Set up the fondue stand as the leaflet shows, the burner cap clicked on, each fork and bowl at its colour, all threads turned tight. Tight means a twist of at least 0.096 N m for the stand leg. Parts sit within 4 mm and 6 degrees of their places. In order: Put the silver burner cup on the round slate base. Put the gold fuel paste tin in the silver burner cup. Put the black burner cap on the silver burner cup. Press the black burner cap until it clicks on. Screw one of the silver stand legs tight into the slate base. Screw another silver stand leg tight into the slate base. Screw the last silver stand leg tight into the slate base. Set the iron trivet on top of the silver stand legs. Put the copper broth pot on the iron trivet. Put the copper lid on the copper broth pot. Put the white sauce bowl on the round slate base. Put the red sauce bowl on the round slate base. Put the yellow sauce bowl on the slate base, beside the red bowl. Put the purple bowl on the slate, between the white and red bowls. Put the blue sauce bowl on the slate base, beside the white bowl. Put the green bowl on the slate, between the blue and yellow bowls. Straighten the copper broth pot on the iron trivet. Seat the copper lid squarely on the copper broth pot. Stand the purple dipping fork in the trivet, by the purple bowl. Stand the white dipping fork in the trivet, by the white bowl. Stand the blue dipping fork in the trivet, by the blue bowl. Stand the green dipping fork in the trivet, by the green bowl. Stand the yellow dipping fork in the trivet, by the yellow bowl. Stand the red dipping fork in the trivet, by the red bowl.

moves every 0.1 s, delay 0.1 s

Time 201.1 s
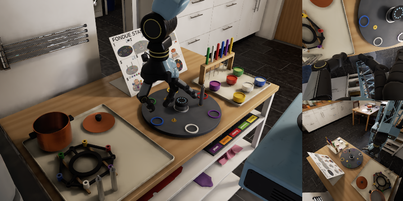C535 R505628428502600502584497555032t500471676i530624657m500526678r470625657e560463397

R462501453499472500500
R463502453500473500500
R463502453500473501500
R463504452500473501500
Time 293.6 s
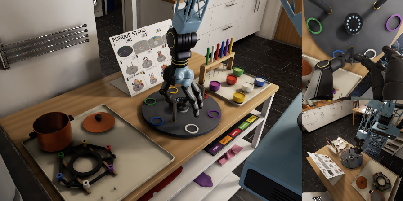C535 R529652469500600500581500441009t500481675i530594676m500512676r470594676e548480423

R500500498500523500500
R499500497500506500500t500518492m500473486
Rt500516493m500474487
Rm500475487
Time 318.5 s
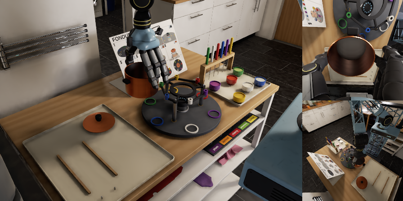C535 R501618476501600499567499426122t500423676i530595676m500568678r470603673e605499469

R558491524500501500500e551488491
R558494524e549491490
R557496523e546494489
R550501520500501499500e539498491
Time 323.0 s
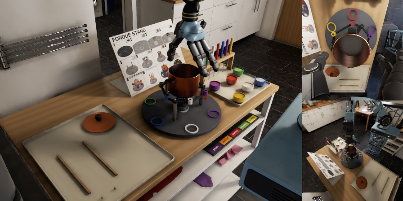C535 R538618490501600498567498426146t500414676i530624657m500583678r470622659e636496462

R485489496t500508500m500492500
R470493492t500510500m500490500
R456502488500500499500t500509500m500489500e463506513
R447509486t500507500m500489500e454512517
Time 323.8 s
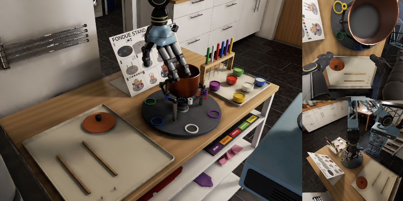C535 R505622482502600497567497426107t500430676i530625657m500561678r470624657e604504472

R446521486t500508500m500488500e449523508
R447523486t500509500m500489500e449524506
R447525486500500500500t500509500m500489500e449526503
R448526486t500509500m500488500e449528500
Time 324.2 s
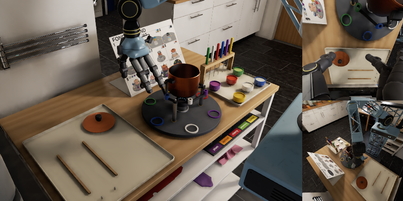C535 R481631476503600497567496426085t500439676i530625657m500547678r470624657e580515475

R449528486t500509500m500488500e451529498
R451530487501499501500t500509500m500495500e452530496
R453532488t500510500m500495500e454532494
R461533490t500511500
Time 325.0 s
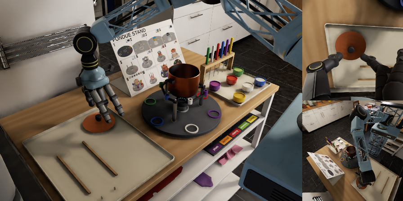C535 R448657468503600497568495427051t500459676i530624657m500533678r470624657e549538472

R501506500500500500500t500504500m500502500
Rt500504500
R500501500
hold
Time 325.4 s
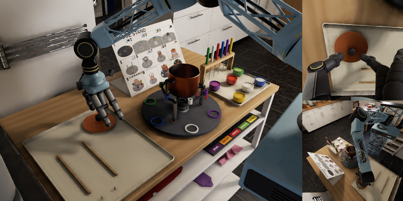C535 R448660468503600497568496427047t500463676i530624658m500533678r470624657e549539472

hold
hold
R501507501
R501514502
R500517503e498513503
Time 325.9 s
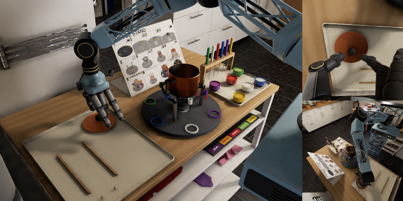C535 R448662468503600497568496427046t500464676i530623658m500534678r470624658e548541472

R500514502e499512503
R500509501
R500505500
R500502500
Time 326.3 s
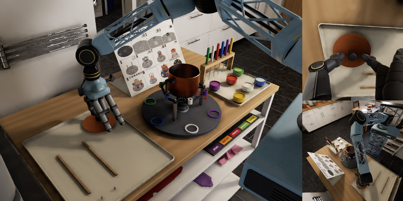C535 R448667469503600497568496427046t500464676i530623658m500534678r470624658e548545473

hold
hold
Rt500502500m500499500
Rt500505500m500495500
R500500500500499500500t500508500m500492500
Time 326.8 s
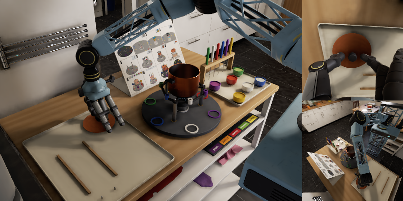C535 R448667469503600497568496427044t500465676i530623658m500533678r470624658e548545473

Rt500511500m500489500
Rt500512500m500489500
Rt500503499i500501499m500496499
Rt500511496i500498501m500483494r500498502
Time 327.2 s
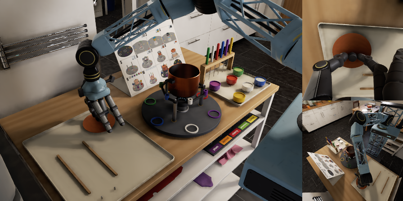C535 R448667469503600497568496427024t500476676i530623658m500522678r470624658e548545473

R500498500500499500500t500520492i500495504m500469486r500494505
R500491501500500500500t500527488i500493506m500461479r500491507
R501481501i500494505m500463480r500491507
R505467501500501500500t500527488i500495504m500462480r500492506
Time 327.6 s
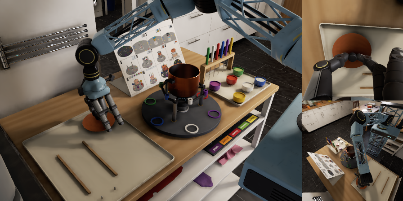C535 R448664469503600497568496427019t500477675i530614666m500520677r470616664e549542473

R510455502i500495503r500492505e518472501
R518447505i500496503r500492505
R527446508r500492505
R535449509i500501499r500492505
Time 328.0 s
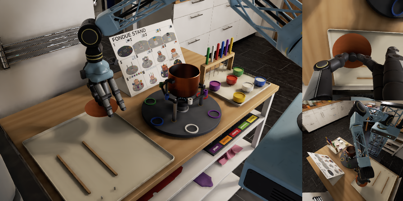C535 R456643471503600498568496427019t500478675i530607671m500520677r470607670e559527473

R541453510r500492505e545465503
R546458512
R550463513499500500500
R553468514
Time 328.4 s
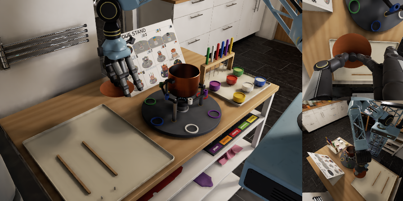C535 R475625475502600498568497427019t500478675i530603673m500520677r470599675e580512473

R555471514e553475496
R556474515e553478494
R557477515e553479492
R558480515e553481489
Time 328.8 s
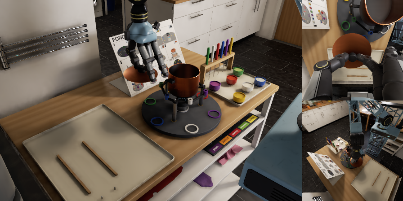C535 R500613481502600497568496427019t500478675i530603673m500520677r470599675e604501470

R559483516e552483487
R560487516e552486486
R559490515e549488485
R552495513e542492487
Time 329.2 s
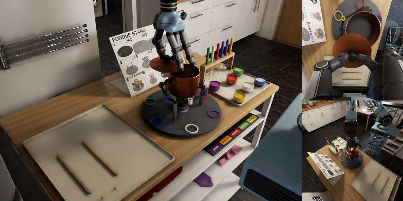C535 R525608487502600497568496427019t500478675i530603673m500520677r470599675e627494463

R542501511e533496490
R525508507e518501497
R511512503e505505502
R502511501e499504504
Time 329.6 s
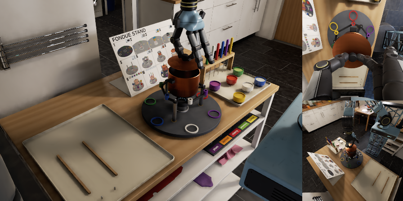C535 R538610491503600496568496427019t500478675i530603673m500520677r470599675e636494461

R500507500e498502503
Re499501501
hold
hold
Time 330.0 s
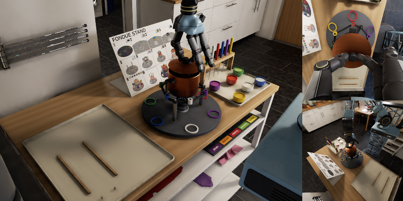C535 R538612491503600496568495427019t500478675i530603673m500520677r470599675e636495462

hold
hold
R500505500
R500510500
R500511500
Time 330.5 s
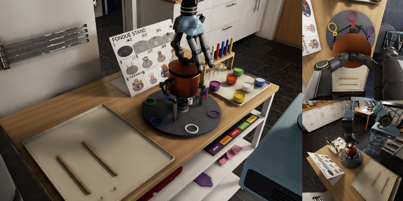C535 R538615491503600497568495427019t500478675i530603673m500520677r470599675e635496463

R500509500
R500507500
R500505500501500500500
hold
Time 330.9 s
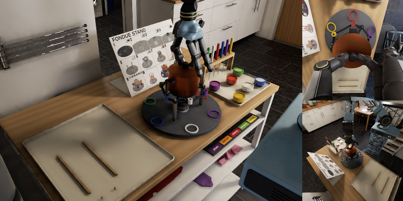C535 R538618491503600497568496427019t500478675i530603673m500520677r470599675e635497464

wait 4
R500501500t500513495i500503498m500479492
Rt500501500i500501500m500499500
Rt500499500m500501500
R500501500500499500500
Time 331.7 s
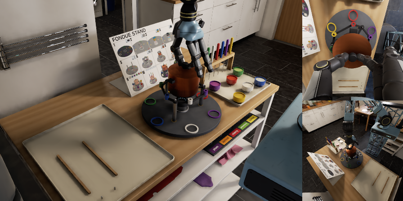C535 R538618491503600497568496427021t500477675i530603674m500521677r470599675e634497464

Rt500499500
R500499499t500499500m500501500r500502499
R500491499t500495500i500503498m500505500r500505497
R500483500500501500500t500490500i500512492m500510500r500514492
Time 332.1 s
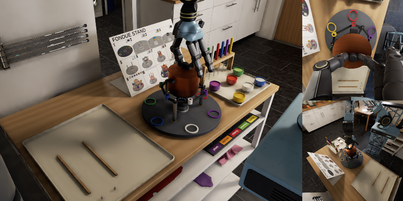C535 R538618491503600497569496427025t500475675i530603673m500523677r470599675e635496463

R500482500i500516488m500508500r500514491
R500487500t500494501i500515488m500505501r500513491
R500491501i500510492
R500495500r500508494
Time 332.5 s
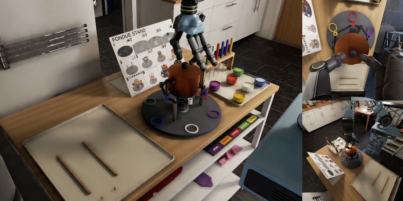C535 R538611491503600497568496427042t500466676i530615665m500531678r470612668e635493460

R500498500i500508494
Rr500505496
R500500500i500503497r500505496
Rr500506495
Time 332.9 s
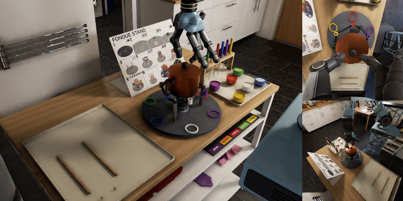C535 R538610491503600497568496427043t500466676i530623659m500532678r470618663e636493460

Rr500506494
Rr500504496
Rr500502498
Rt500492503i500496504m500509503r500499501
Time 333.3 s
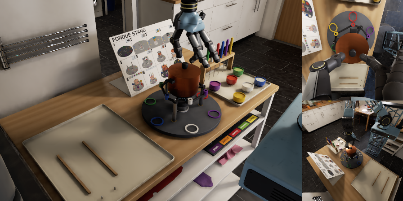C535 R538610491503600497568496427043t500466676i530624657m500532678r470621660e636493460

Rt500473506i500485512m500526505r500493506
Rt500454503i500475517m500546502r500482512
Rt500450498i500472517m500548498r500473516
Rt500465495i500479511m500532496r500477512
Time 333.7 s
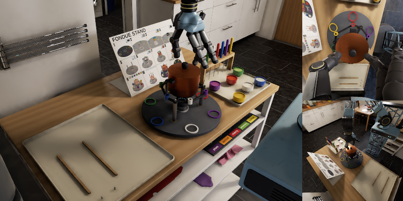C535 R538610491503600497568496427104t500437682i530607670m500564683r470610669e636493460

Rt500481495i500488505m500518495r500486506
Rt500489496r500494502
hold
R501499500t500498498i500498500m500499499r500498500
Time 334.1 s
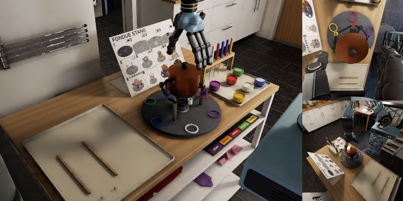C535 R538610491503600497568496427153t500410677i530590678m500589678r470591678e636493460

R505494502500504500500t500504499i500495500m500495500r500495500
R512490506500509500500t500508500i500492500m500491500r500492500e511495493
R524494511500517500500t500510500i500490500m500490500r500490500
R535503517500524500500t500511500i500490500m500489500r500489500
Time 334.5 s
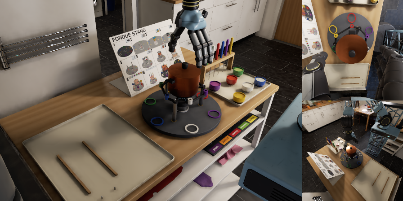C535 R542608493503600497560496420146t500414676i530584678m500583678r470584678e640491457

R543510521500530501500t500509500i500489500m500490500r500489500
R548515523500534501500t500507500i500489500m500489500r500489500
R551519524500536500500t500506500i500489500m500489500r500489500
R550521525500535499500t500506500i500489500m500488500r500489500e516499491
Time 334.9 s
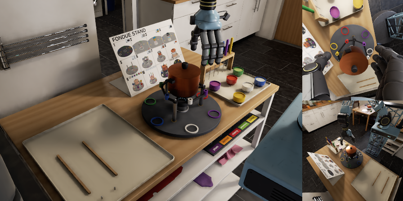C535 R561613502500600496517496402122t500424676i530570678m500570678r470570678e648488451

R549523524500534499500t500507499i500489500m500489500r500489500
R549524523500534500500t500508499i500489500m500488500r500489500
R548525523501534500500t500509499i500489500m500488500r500488500
R547526522501534499500t500509500i500489500m500495500r500489500
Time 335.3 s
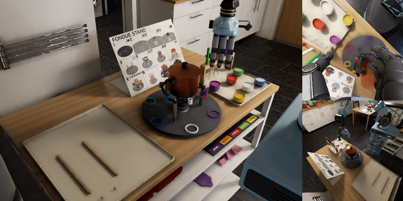C535 R583623512498600496464496407101t500432676i530557678m500556678r470557678e653489449

R547527522500533499500t500510500i500495500m500495500r500495500e509508504
R547527523500533500500t500511500i500495500m500496500r500496500e511511506
R547529522501532500500t500511500e509512507
R545530521501532499500t500501500i500498500m500499500e507513509
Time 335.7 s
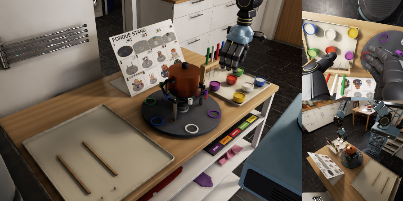C535 R604635522497600497423496436084t500442676i530549678m500549678r470549678e658494451

R542532520501531499500t500510499i500493499m500493499r500493499
R540534519500528499500t500502500i500499500m500499500r500499500
R532534515500522499500t500501500
R521532510501515499500t500501500
